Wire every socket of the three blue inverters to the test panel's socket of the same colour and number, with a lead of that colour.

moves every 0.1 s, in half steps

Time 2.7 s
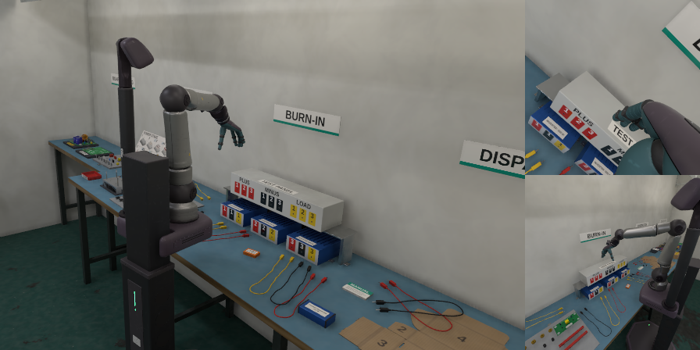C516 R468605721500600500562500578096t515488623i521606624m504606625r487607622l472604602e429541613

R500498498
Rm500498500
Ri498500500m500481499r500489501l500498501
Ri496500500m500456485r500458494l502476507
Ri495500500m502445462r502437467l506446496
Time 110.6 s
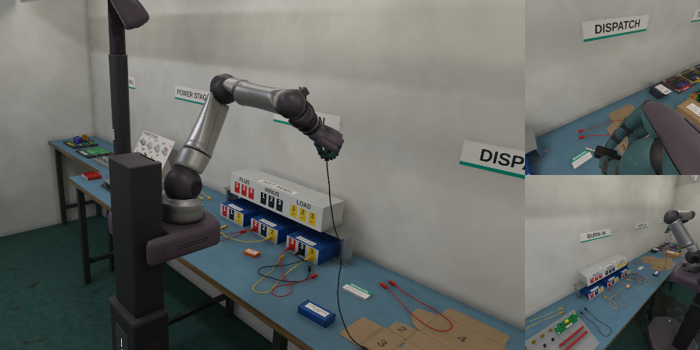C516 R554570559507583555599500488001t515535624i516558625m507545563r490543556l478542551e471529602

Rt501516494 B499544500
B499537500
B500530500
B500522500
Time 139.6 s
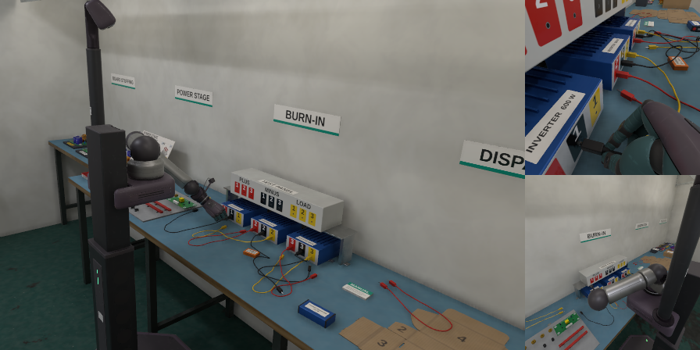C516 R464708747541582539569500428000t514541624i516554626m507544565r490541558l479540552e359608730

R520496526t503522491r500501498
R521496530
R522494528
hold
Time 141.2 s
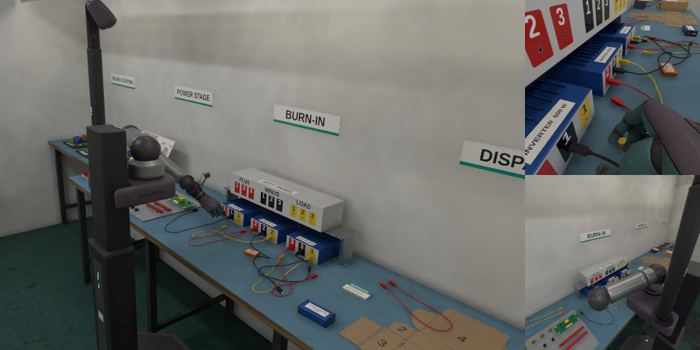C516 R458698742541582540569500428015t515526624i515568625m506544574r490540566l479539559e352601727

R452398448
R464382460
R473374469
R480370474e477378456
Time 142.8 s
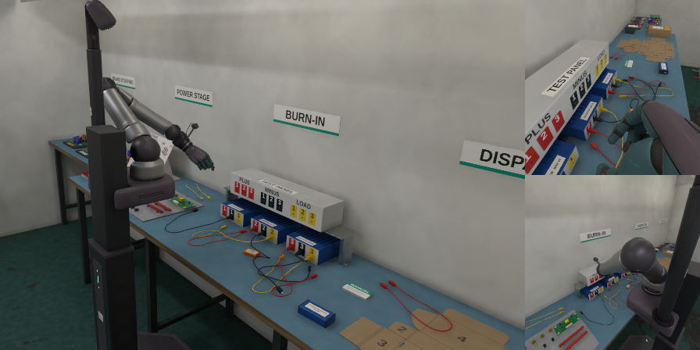C516 R445635729541582540569501428015t515526624i515568625m506544574r490540566l479539559e338545694

hold
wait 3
R500504498502500502500
R493512503503496507500
R485524508508494511500
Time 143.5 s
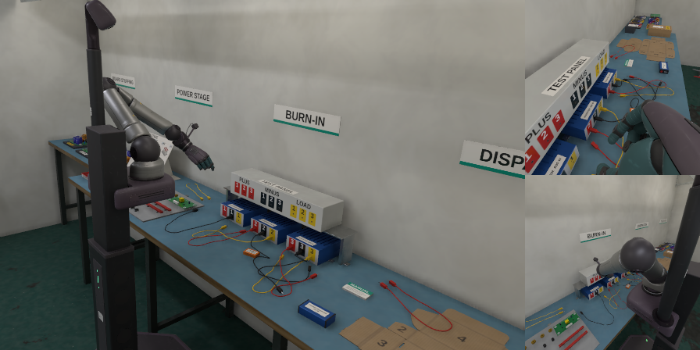C516 R445635729540582541569502428015t515526624i515568625m506544574r490540566l479539559e339545694

R471538516513488518500e521478497
R460546524520486526500e529470497
R448550532525482530500e539462494
R439546537531482533500e554450491
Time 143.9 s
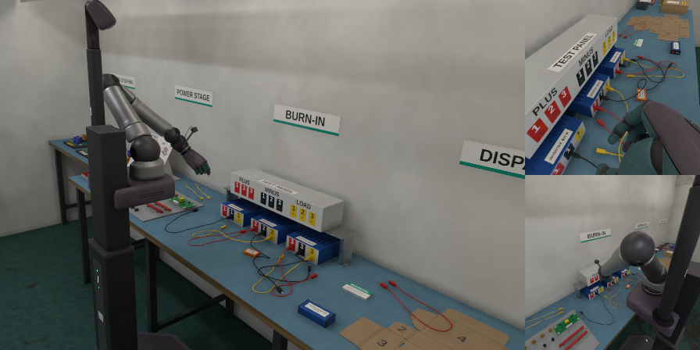C516 R439642734526582551573517434015t515526624i515568625m506544574r490540566l479539559e343540693

R431538535537484534500e568438483
R426522533539486535500e579430472
R430508529537490532500e588428468
R456498531531488521500
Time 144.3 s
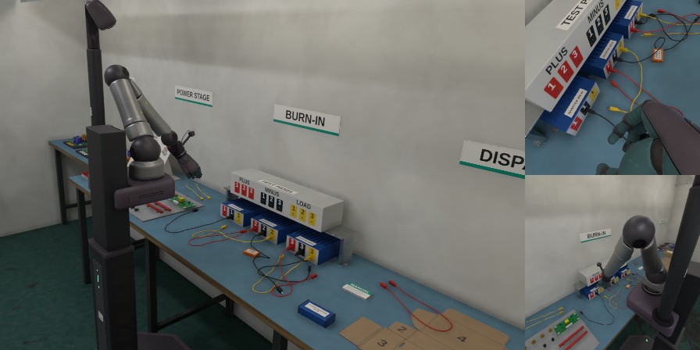C516 R426647741506572569573544447015t515526624i515568625m506544574r490540566l479539559e354530690

R493492533525488508500e591458499
R525486534521488493500e591472511
R548480528517494483500e593476511
R563472514512500476500e592478507
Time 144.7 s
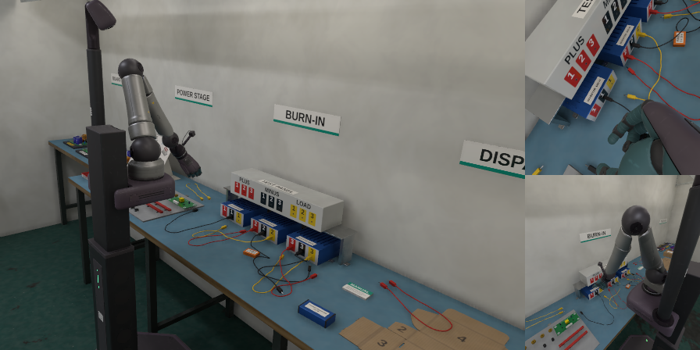C516 R427645747502562578575551458015t515526624i515568625m506544574r490540566l479539559e369524690

R571468499505506470500e589480498
R576466482497510469500e584480491
R578468466489514468500e580482485
R575470451482518471500e574484480
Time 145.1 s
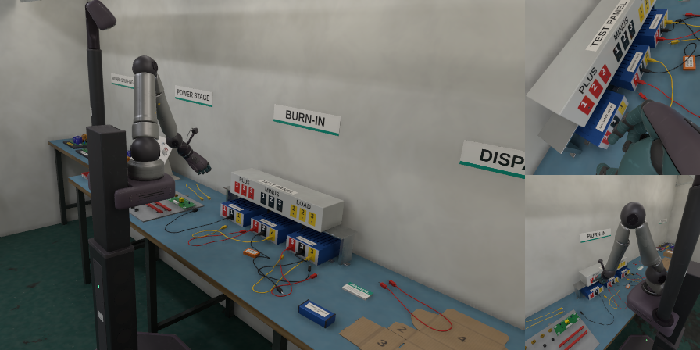C516 R439640746516561578581538455015t515526624i515568625m506544574r490540566l479539559e384520689

R568474440476522474500e567486476
R560476431469522479500e559486473
R551480425466522484500e551488472
R539484425465522488500e543490473
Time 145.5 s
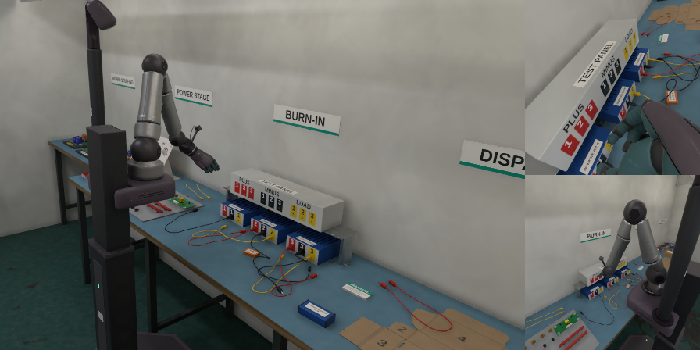C516 R451636735533569565578519441015t515526624i515568625m506544574r490540566l479539559e394518685

R528488428466520495500e537492474
R519490434468516497500e530494477
R514492441471514501500e524494480
R508494453477510502500e517496483
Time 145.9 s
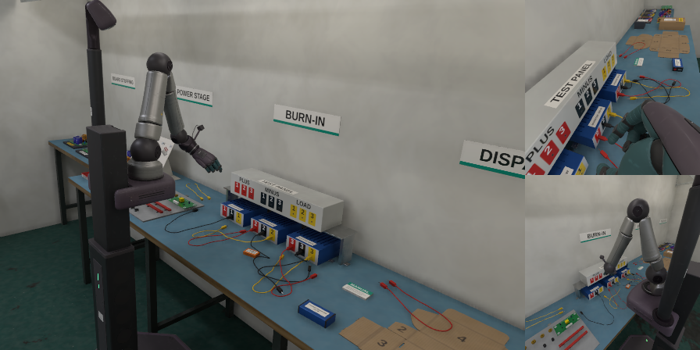C516 R455635723541578547572505431015t515526624i515568625m506544574r490540566l479539559e400516680

R504496464483508503500e512496488
R502498478e507498493
hold
R501498494498502500500
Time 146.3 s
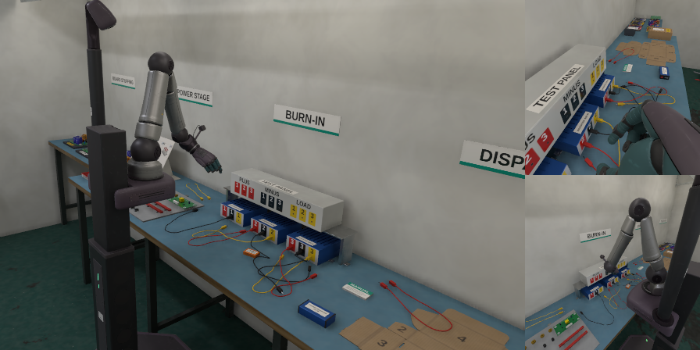C516 R456635719541582540570500428015t515526624i515568625m506544574r490540566l479539559e401516679

hold
hold
R500500498
hold
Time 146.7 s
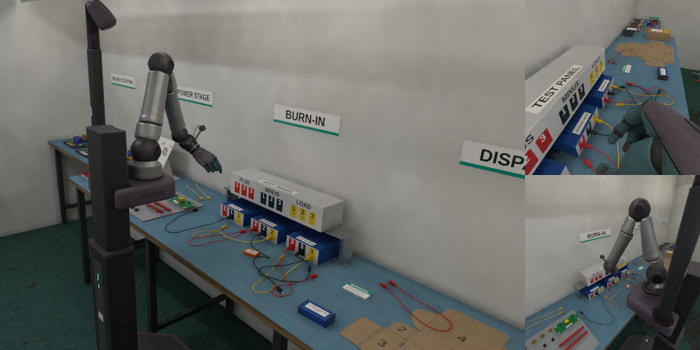C516 R456635719542582539569500428015t515526624i515568625m506544574r490540566l479539559e401516679

B499496500
B497489500
B494478500
B491468500
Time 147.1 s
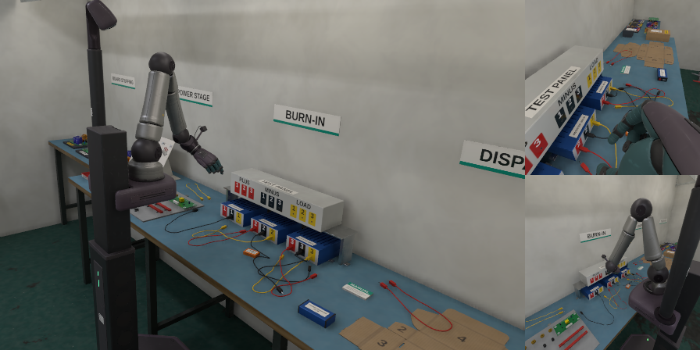C516 R458635714542582539569499428015t515526624i515568625m506544574r490540566l479539559e403516675

B488458500
B486450500
B484443500
B483438500
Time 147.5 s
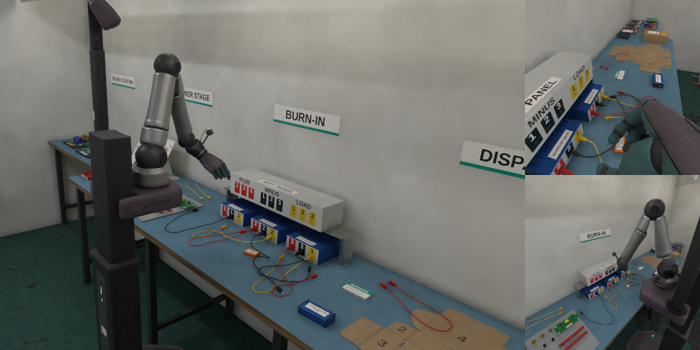C516 R469635694542582539569500428015t515526624i515568625m506544574r490540566l479539559e413516657

B482434500
B481432500
B481432500
B481434500
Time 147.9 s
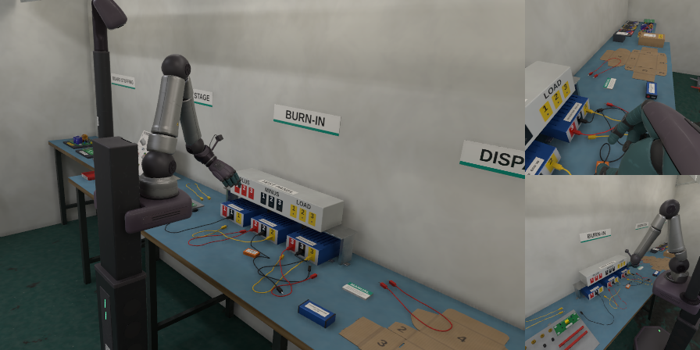C516 R482635667542582539569500428015t515526624i515568625m506544574r490540566l479539559e426516631

B482437500
B483441500
B485447500
B488455499
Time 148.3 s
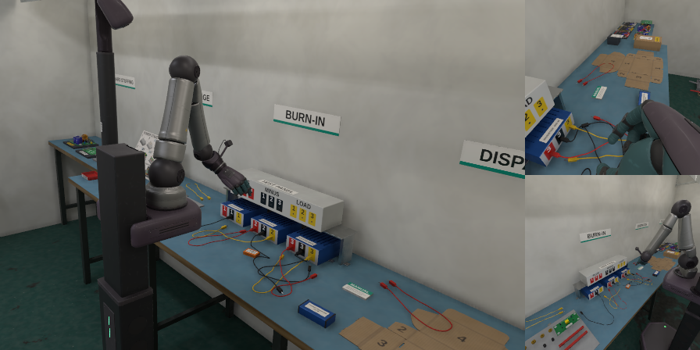C516 R494635645541582539569500428015t515526624i515568625m506544574r490540566l479539559e438516608

B490464499
B493473500
B495483501
hold
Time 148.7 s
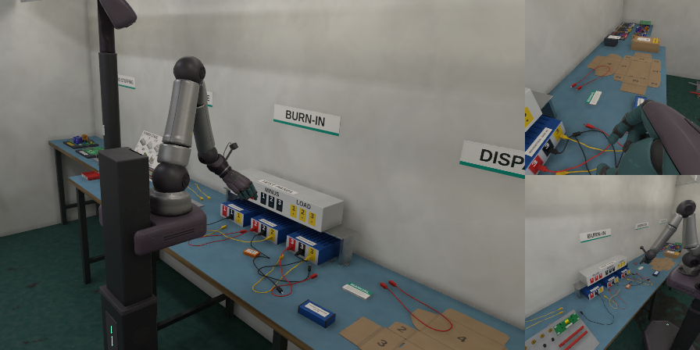C516 R499635636541582540569500428015t515526624i515568625m506544574r490540566l479539559e444516597

B500495500
B500490500
B500481500
B500472500
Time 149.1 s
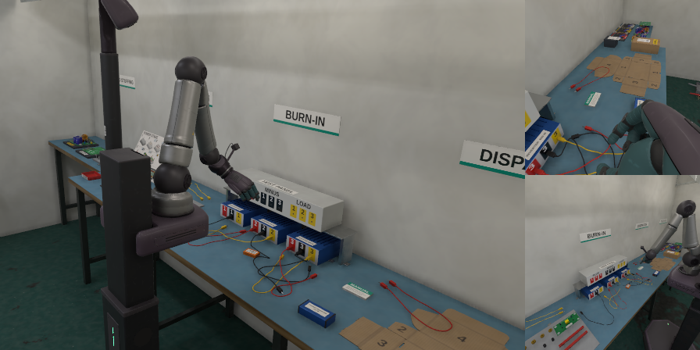C516 R501635633542582539569499428015t515526624i515568625m506544574r490540566l479539559e446516594

B501464500
B500458500
B500452500
B501447501
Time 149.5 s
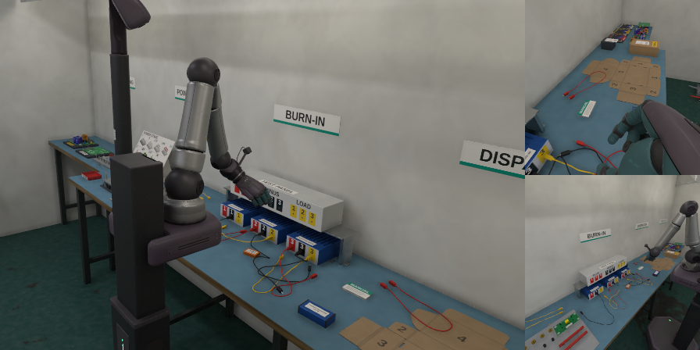C516 R514635620542582539569500428015t515526624i515568625m506544574r490540566l479539559e458516582

B501441501
B501437501
B501432500
B501429500
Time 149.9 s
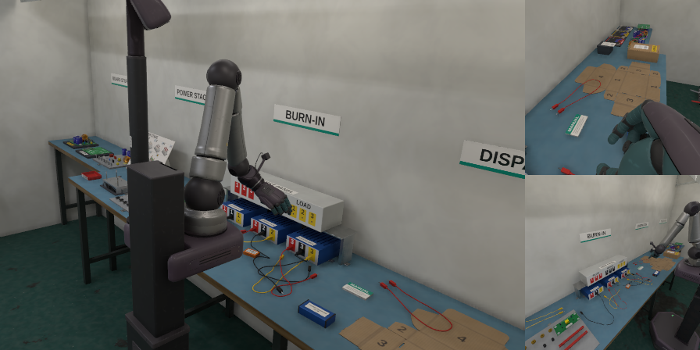C516 R532635601542582539569500428015t515526624i515568625m506544574r490540566l479539559e476516563

B501427500
B501426501
B501425501
B501425501
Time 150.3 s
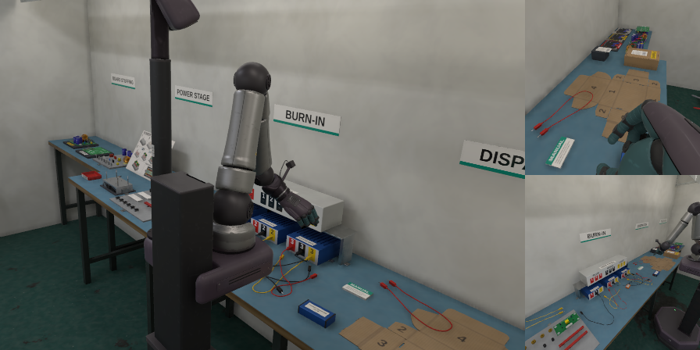C516 R554635578541582539569500428015t515526624i515568625m506544574r490540566l479539559e497516541

B501425500
B501427501
B501430501
B501433501
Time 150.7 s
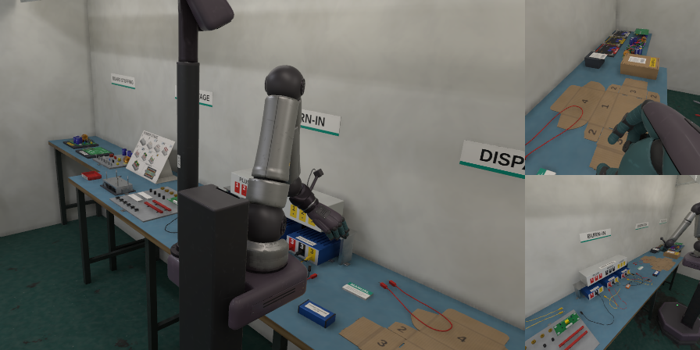C516 R575635557541582540569500428015t515526624i515568625m506544574r490540566l479539559e518516519

B500437500
B500442500
B500447500
B501453501
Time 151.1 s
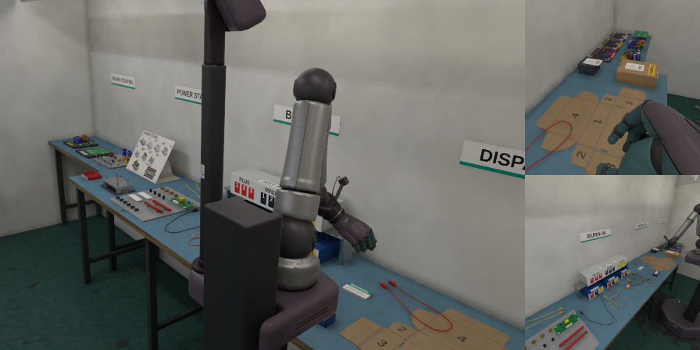C516 R591635540541582540570500428015t515526624i515568625m506544574r490540566l479539559e535516502

B501460501
B501467500
B500474500
B500481500
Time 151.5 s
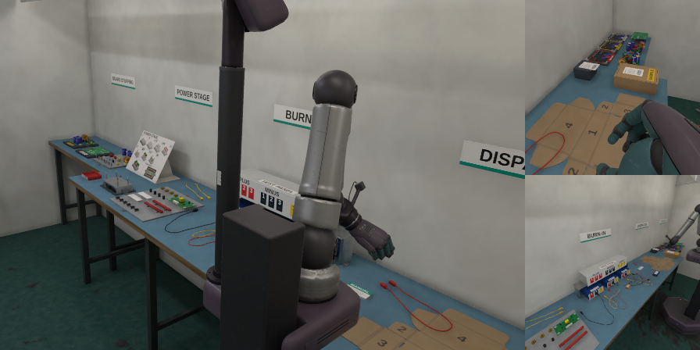C516 R600635530541582540570500428015t515526624i515568625m506544574r490540566l479539559e545516491

B500489500
B502496500
B510500500
B523501500
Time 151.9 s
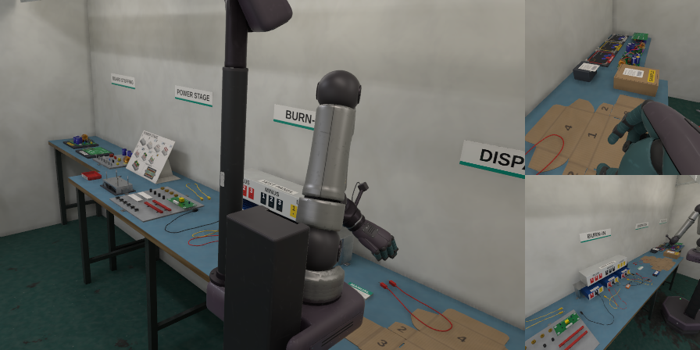C516 R602634530541582540570500428015t515526624i515568625m506544574r490540566l479539559e548516490

B538501500
B549501500
B557500500
B561500500
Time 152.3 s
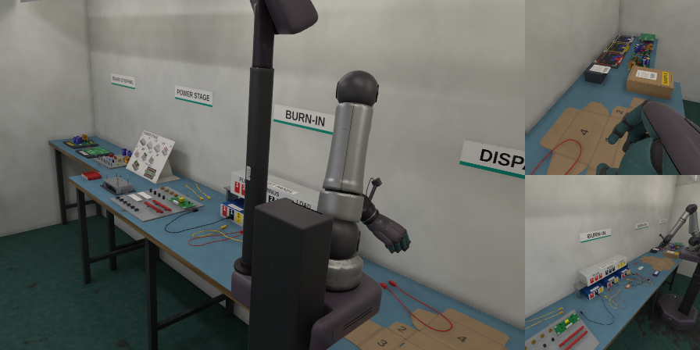C516 R617635545541582540570500428015t515526624i515568625m506544574r490540566l479539559e561516503

B562500500
B559501499
B553501499
B544501500
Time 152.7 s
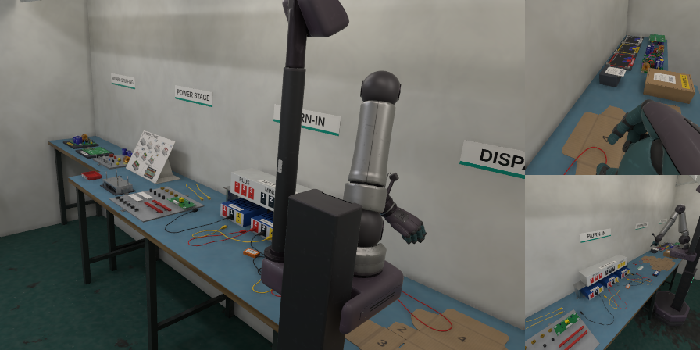C516 R635635562541582539569500428015t515526624i515568625m506544574r490540566l479539559e579516520

B532500500
B518500500
hold
hold
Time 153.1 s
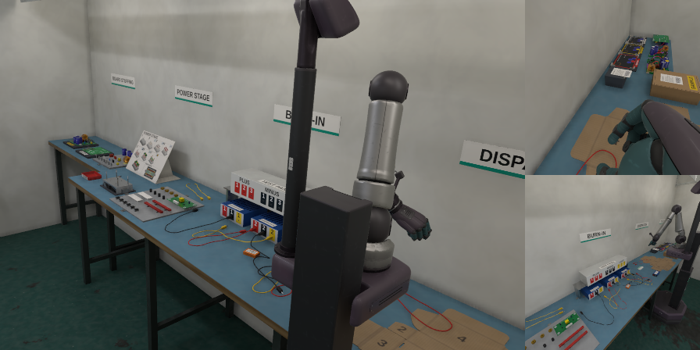C516 R640635566541582540569500428015t515526624i515568625m506544574r490540566l479539559e585516526

hold
hold
hold
hold
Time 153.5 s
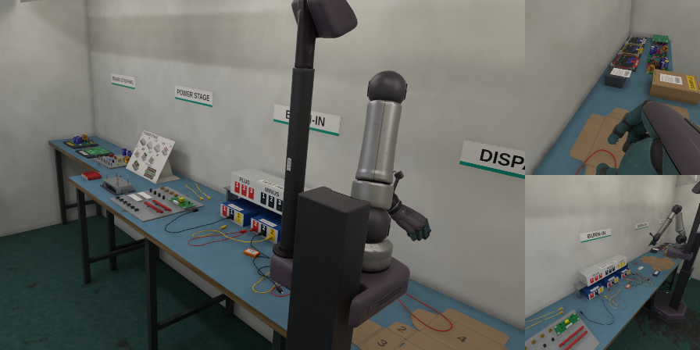C516 R639635566541582539569500428015t515526624i515568625m506544574r490540566l479539559e585516526

hold
hold
R504514511500488500500
R510534526500476500500
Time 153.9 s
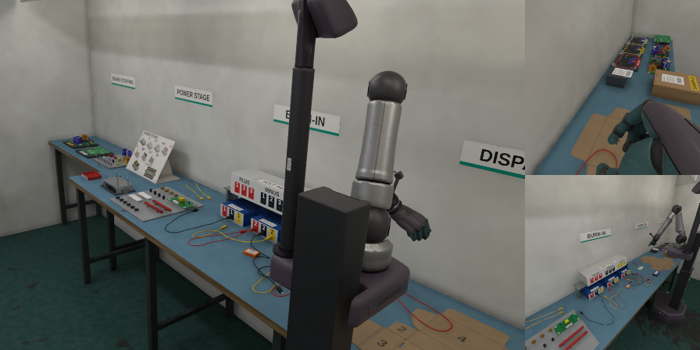C516 R640636567540582541572500430015t515526624i515568625m506544574r490540566l479539559e585516527

R515560543500460500500
R520578554500450500500
R522594562500440500500
R523602569502436500500
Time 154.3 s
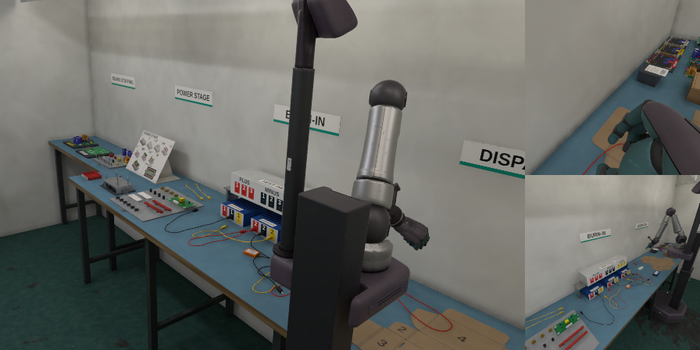C516 R643649577527582550588499453015t515526624i515568625m506544574r490540566l479539559e590523539

R523608573502432500500
R520610574502432502500
R520610574502432502500
R522610575502432502500
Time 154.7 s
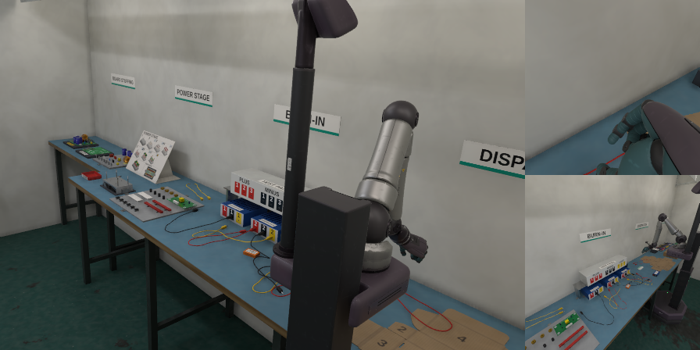C516 R646667590506582556599500490015t515526624i515568625m506544574r490540566l479539559e605537553

R524608575502432500500
R522608577502434500500
R518604574502440500500
R515600569502446500500
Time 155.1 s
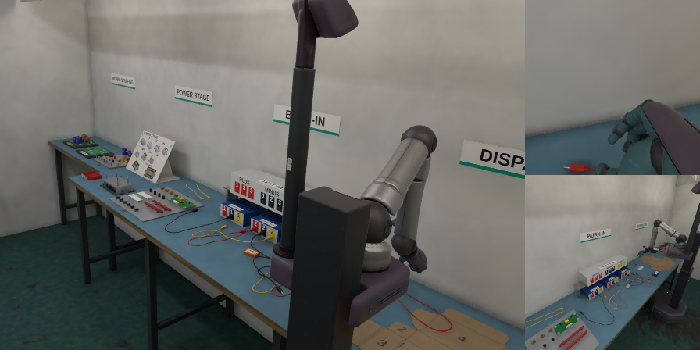C516 R648685603485582555597500526015t515526624i515568625m506544574r490540566l479539559e623555557

R508592560502458500500
R504582551502468500500
R500566540502480498500
R495552530
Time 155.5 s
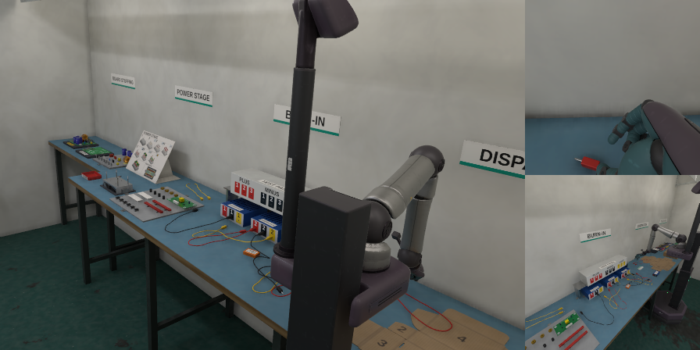C516 R649699612475582552590500543015t515526624i515568625m506544574r490540566l479539559e632570558

R495530517
R497514508
R500502502500500500500
hold
hold
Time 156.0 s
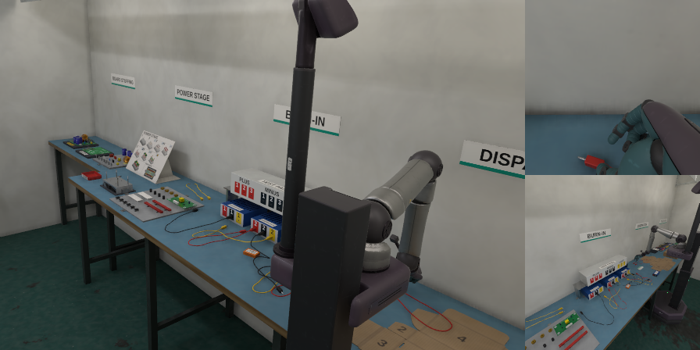C516 R648702613475582552590500544015t515526624i515568625m506544574r490540566l479539559e632575560

hold
R493512507t500502500i500498500
R485526516500498500500t501509498i501491498m500500498r500500498l500500499
R482540521t500503500i500497500m500499500r499500500l501500500
R485544518t501510498i501490498m500500498r500500498l500501498
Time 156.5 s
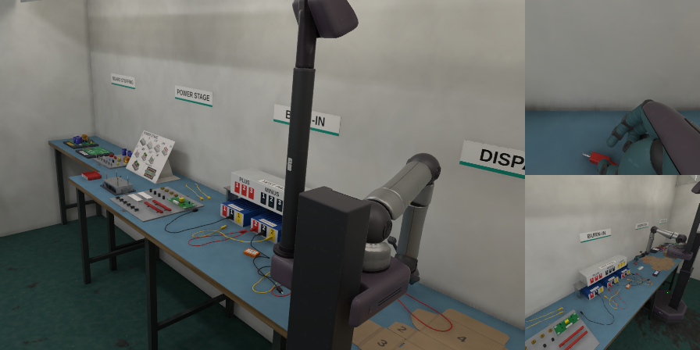C516 R646705616475582551590500544007t516531623i516562624m506543573r490540565l479539559e631578561

R490542509t499500500i500499500m500500501r500500501l500500501
R495534503t499496501i499504501l500500501
Rm500500502
hold
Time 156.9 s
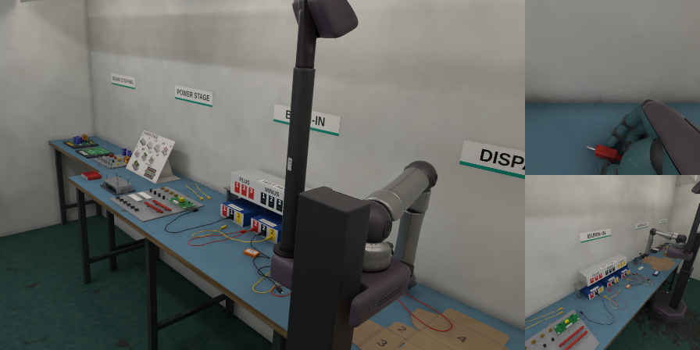C516 R645712617474582551590500544010t515529624i515564625m506543574r490540566l478539559e631584563

R500500498
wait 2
Rt500505500i500495500
R500496498
Rt500505500i500494500
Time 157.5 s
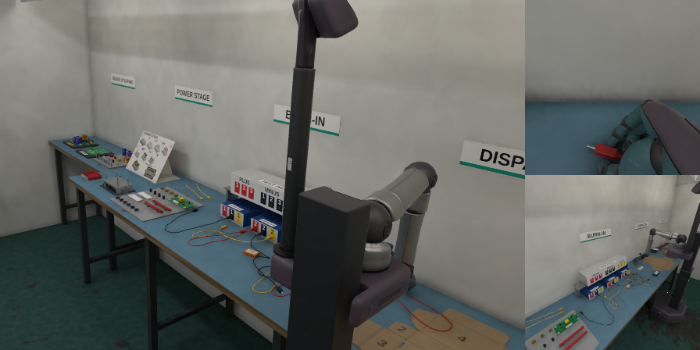C516 R645712617475582551590500544007t515531624i515562626m506543574r490540566l478539560e631585563

Rt500504500i500494500
Rt500504500i501494500
R500496498t500502500i500497500
R498484498t501506498i501493497m500500499l500500499
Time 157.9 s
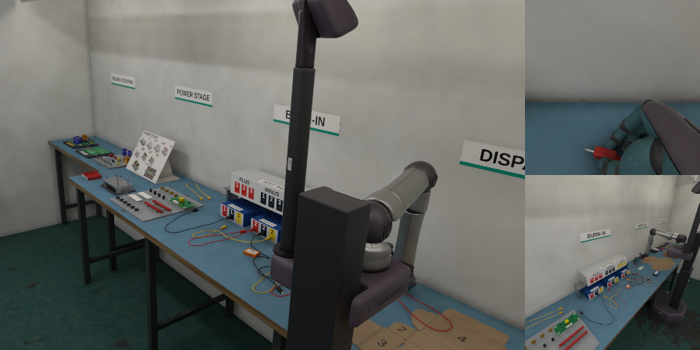C516 R645711617475582551590500544003t515533625i516559626m506543574r490540566l478539560e631584563

R498470498t501512496i502487495m500500497r500500497l501500497
R498456498t502517494i503483493
R500454498t502517494m500500497r500500497l501501497
R500464498t502517494i503483493m500500497r500500497l501501497
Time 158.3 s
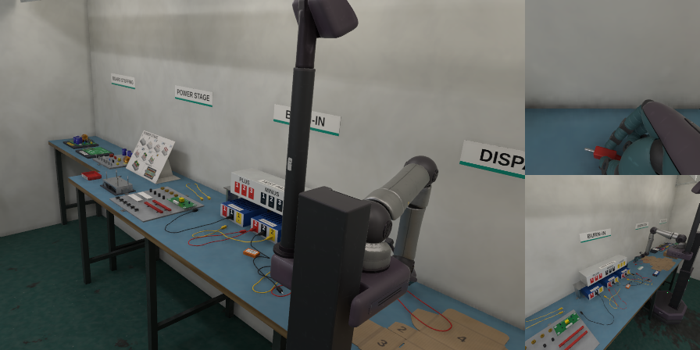C516 R645706617475582551590500544001t515535624i516557625m506544572r490540563l479539557e631579562

Rm500500497
Rm500500497r500500497l500500498
hold
Rm500500497r500501497l500500498
hold
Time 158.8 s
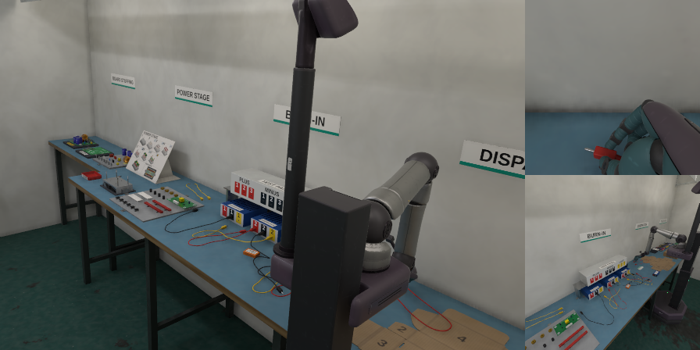C516 R645704617475582551590500544001t515535624i516557625m506544567r490541558l479540553e630577562

Re514502488
Rm500500497r500501498l500501499e542508464
Re571514437
Re586522417
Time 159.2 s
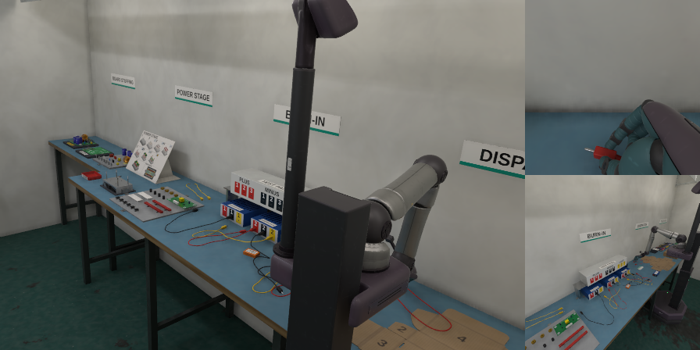C516 R645704617475582551590500544001t515535624i516557625m506544564r490542557l478541552e636577557

Rm500501498r499501499l500501499e585532411
Re580540408
R500496498e572546408
Re566552405
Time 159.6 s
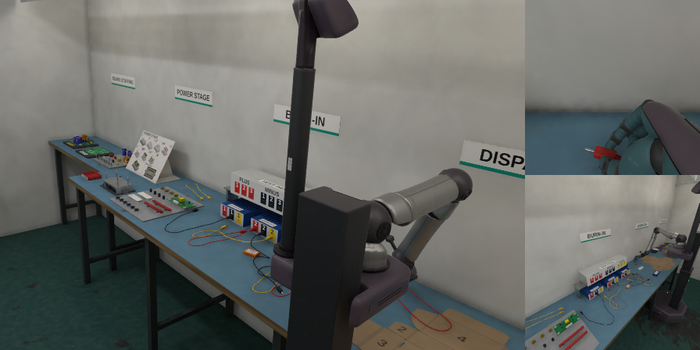C516 R645704617475582551590500544001t515535624i516557625m506545562r490542556l478542551e649583543

Re560564402
Re552570403
Re544576404
R502498498
